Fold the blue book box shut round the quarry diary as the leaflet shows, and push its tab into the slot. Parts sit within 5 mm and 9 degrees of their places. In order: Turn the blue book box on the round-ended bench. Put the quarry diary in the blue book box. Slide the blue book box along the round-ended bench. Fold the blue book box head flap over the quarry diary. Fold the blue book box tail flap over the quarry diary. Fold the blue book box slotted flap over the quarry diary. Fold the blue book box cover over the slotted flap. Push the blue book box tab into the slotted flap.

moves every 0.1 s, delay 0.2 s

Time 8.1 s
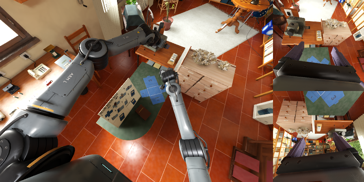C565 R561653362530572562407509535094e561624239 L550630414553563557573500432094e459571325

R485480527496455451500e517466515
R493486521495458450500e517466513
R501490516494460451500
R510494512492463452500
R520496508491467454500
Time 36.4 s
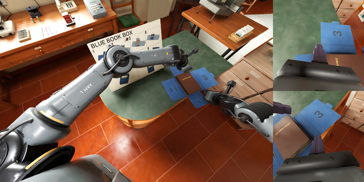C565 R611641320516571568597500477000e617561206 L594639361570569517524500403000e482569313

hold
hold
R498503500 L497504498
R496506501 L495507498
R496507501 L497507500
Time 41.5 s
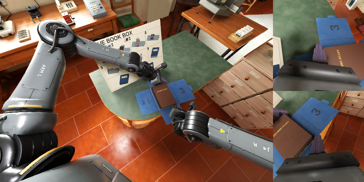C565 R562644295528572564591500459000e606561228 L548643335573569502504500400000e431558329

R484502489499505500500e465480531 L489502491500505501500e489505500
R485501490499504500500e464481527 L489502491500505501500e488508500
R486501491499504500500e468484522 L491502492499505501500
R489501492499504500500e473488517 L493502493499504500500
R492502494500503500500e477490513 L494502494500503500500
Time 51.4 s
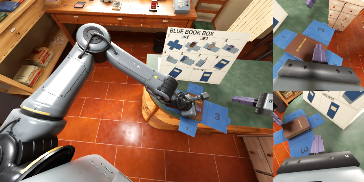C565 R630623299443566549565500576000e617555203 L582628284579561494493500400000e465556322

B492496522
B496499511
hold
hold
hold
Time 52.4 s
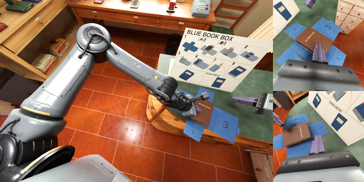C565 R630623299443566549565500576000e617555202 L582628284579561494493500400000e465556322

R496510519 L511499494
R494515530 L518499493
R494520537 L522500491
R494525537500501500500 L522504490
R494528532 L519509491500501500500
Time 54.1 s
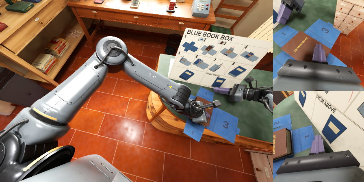C565 R626641322443566549566500576000e606572228 L596633277579561494492500400000e478562315

hold
R500504500 L501504500
R500507500 L502508500
R500506499 L501506500
R500502499500501500500 L500502500
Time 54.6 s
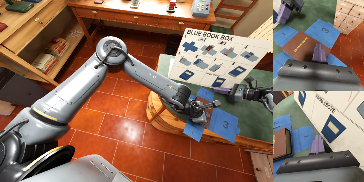C565 R626641322443566549566500575000e606573229 L596634278579561494492500400000e479563315

hold
hold
R501501499
L499501499
R500501497
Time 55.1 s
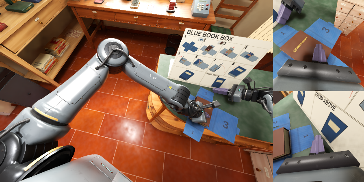C565 R626643322444566550566500575000e606574228 L596635278579561494492500400000e479564315

R498501495
R497501494 L499501498
R497500493 L498501496
R497498495
R497495496 L498502497
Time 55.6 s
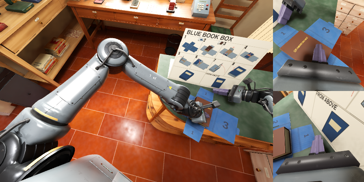C565 R626643321444566550566500575000e608573226 L596635277579561494492500400000e479564315

R498492497
R497491497 L498502498
R496488495 L498502497
R495485493 L498502497
R494481491
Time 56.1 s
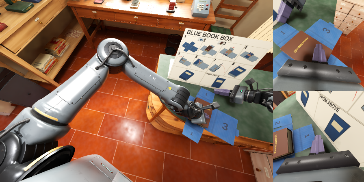C565 R625640319444566550566500575000e610569222 L595635276579561494492500400000e479564315

R492479487 L499502498
R490478483
R487480479
R485485477
R487489480
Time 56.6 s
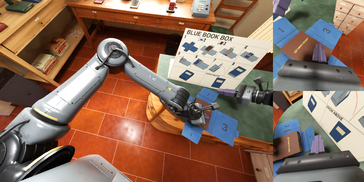C565 R621629313444566550566500575000e615560212 L595635276579561494492500400000e479564315

R499488499
R512490520 L498501499500500500510
R519508533 L493494494500500501508
R520529534 L486487486500500501527e497486501
R514543524 L477486475
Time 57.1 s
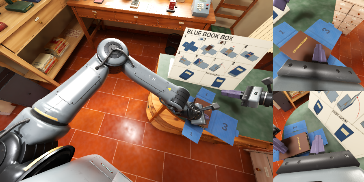C565 R619622310444566550566500575000e616555207 L595635275579561493492500400000e479564315

R508547513 L470491467500500500539
R503531505 L468497463
R501511501 L468502461500500500540
L469508462500500500528e506502496
L470515465e509505494
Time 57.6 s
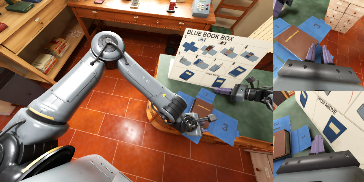C565 R625640321443566549566501575000e608571227 L582630261579561494492500400030e477559316

L472523470
L477529475
L486529484
L493524493
L497514498
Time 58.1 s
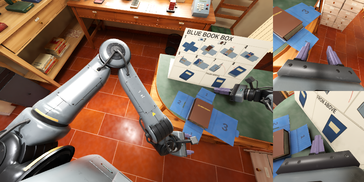C565 R626640321444566549566500575000e608571227 L566640243579561494492500400058e481565313

hold
hold
hold
R500503498 L496511498500501500500
R499505496500501500500 L493522496500502500500
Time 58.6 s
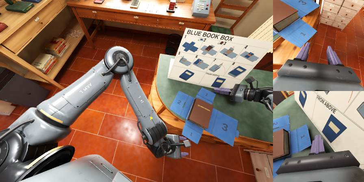C565 R626640321444566549566500575000e608571227 L564647241579561494492500400058e482569313

R499505494 L497522501
R499503495500501500500 L504517507500501500500
L507509511
R500500500 L507502512
R499500499 L505496509
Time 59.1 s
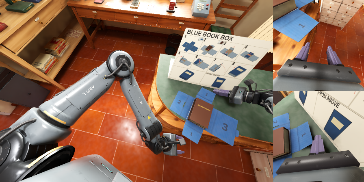C565 R625642319444566550567500574000e609571224 L563656242579561492490500401058e483573312

R498501498 L504491506
R499500498 L502486502
R500499498 L500481501
R499497498 L501477502e498484503
R498494497 L503474503e498481502
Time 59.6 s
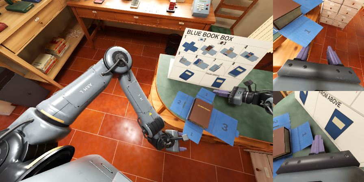C565 R625642318444566550567500574000e610571222 L565651246579561492489500401058e481570314

R497489495 L506471507e493480503
R496486493 L509469513e492479504
R494482490 L513470519e490478504
R491479487 L516473523e489480504
R489480483500500500500 L516481524e490487504
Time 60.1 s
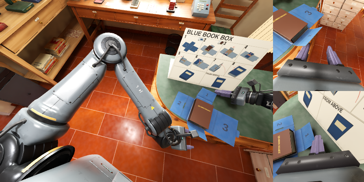C565 R623637316445566550567500574000e613566218 L568636250579561492489500401058e477560315

R487482480 L516488524e491492504
R486485478 L513495520e494497503
R484489476 L511499517e496500502
R483494475 L508501513
R483499475 L505501509
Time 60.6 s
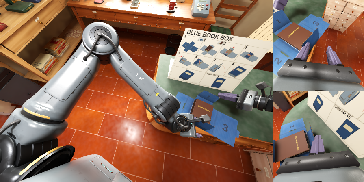C565 R616627305445566551568500574000e618557202 L577628262579561492489500401058e473553317

R485504477 L503501506
R487508481 L503501504
R493505490
hold
hold
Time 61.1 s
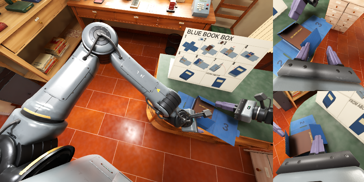C565 R608628293445566551568500574000e620557187 L579629266579561492490500401058e472554318

hold
R500501500
L501500500
R500501499500499500500 L504501501500499500500
R499501497500498500500 L506502502501498500500
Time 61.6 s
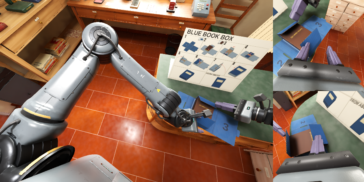C565 R608628293445566550567500574000e620557186 L579629266579561492490500401058e472554318

R498502495 L505503503504501499500
R497503495 L503505504507505499500
R497503496 L501506503508507499500
R497502497 L500506502508507499500
R498502497 L500506502508506500500
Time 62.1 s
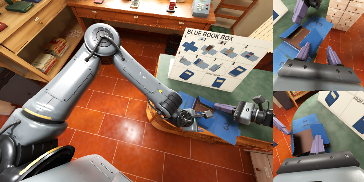C565 R608629291444566549566500575000e620557185 L581630268579561494486508401058e474554317

R499502497 L500506502508506500500
R498504496 L500508502509507499500
R497505495 L499509502509508499482
R497505495 L500507501506505500500
R497505495 L501504501
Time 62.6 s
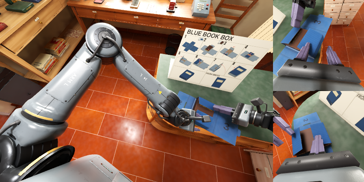C565 R606631289444566549566500575000e621558184 L581634269579561494474524407058e475553316

R498505496 L501502503
R498505497 L501500505
R498504498 L502499507
R498503498 L504499508
R499502499 L504500507
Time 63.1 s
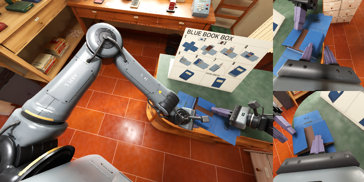C565 R605633287444566549566500575000e621559182 L581635271579561494471527408040e475553316

R500502499500499500521 L502501505
R499500497501498501500 L501502503
R497499495501498501531
R496499494501497501500
R496499494501497502540 L500501500
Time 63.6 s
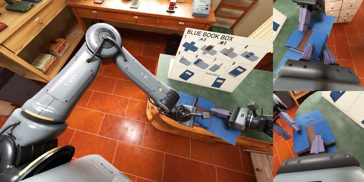C565 R604634286442565549565500576000e621559181 L583635273579561494471527408040e474553316

R497500494501497502500
R496500494502496502521 L500501500
R496500494502497502500
R496500494501497502500
R497500494501497502500
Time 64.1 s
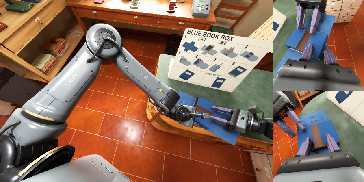C565 R602634283438562547560500580052e621560179 L583636273579561494471527408040e474553316

R497500495501497502500
R498501496501498501500
R499502499
R499502500
R500502500
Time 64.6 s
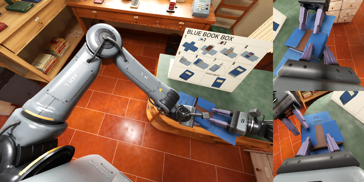C565 R601634280433559545556500583051e621561178 L583636273579561494471527408040e475553316

R500504500
R500505500
hold
R499504499
hold
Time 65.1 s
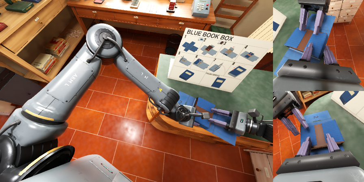C565 R601635280433559545556500583051e621561178 L583636273579561494471527408040e474554316

hold
R499502499
R499500499
R499499499
R500497500
L500500500
L499500499
L498501498
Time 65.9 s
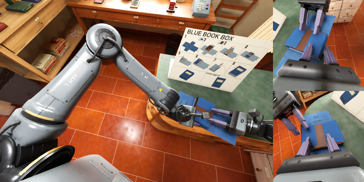C565 R601634280433559545556500583051e621561178 L583636273579561494471527408040e475553316

L499501498
L499501498
L499500498
hold
hold
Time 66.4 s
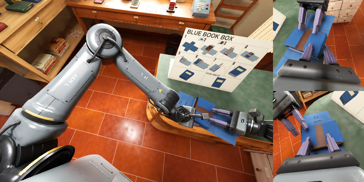C565 R601634280433559545556500583051e621561178 L582636273579561494471527408040e475554316

R500502500
R500503500
R500504499
R500505499
hold
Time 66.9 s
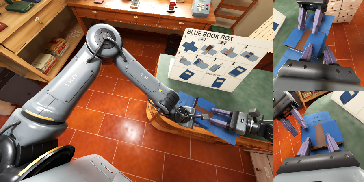C565 R601634280433559545556500583051e621561178 L582636272579561494471527408040e475553316

hold
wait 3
R499502499 L499501499
R499500499 L499502499e501497499
R499498499
R500497500 L500501500
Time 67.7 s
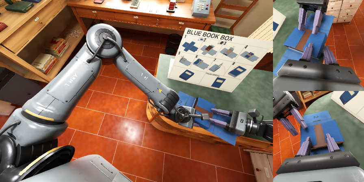C565 R601635280433559545556500583051e621561178 L582636272579561494471527408040e475554316

hold
L499501499
L499501498
L499501498
L499501497
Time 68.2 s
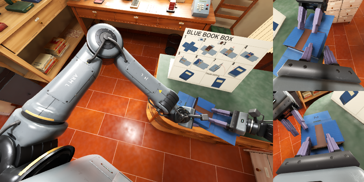C565 R601634280433559545556500583051e621561178 L582636272579561494471528408040e475553316

hold
L499501498
hold
R499502500
R499503500
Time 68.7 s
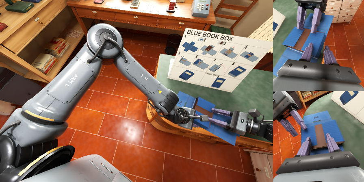C565 R601634280433559545556500583051e621561178 L582636271579561494471528408040e475553316

R500504500 L499501500
R500504500
R500504499
hold
hold
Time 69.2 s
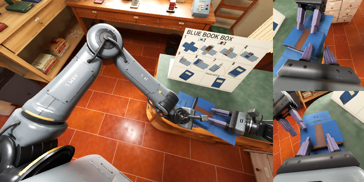C565 R601635280433559545556500583051e621561179 L581636271579561494471528408040e475553316

hold
L499499499
L499496499499499500500
L501495501494496500500
L501496503490492501460
L501497504488490501500
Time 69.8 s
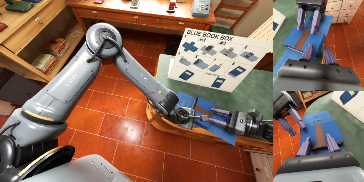C565 R601635280433559545556500583051e621561179 L581635271579561494473526407040e475553316

L501496503488490501500
L500498503488491501500
L502497504490492501500
L506498510494495501500
L512497517
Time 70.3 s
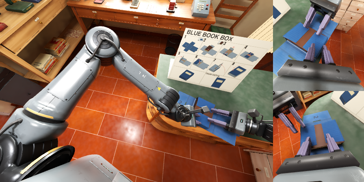C565 R601635280433559545556500583051e621561179 L582634273579561494490504401019e472557318

L516498524
L518500527
L515503523e504502498
L511505517e504503498
L505505509e502503499
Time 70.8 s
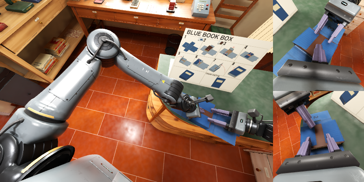C565 R601635280433559545556500583051e621561178 L589633283579561494492500400000e472559318

L501505502
R499502499 L499503499
R499500499 L499503499
R499499499 L498502498
R500498500 L497500496
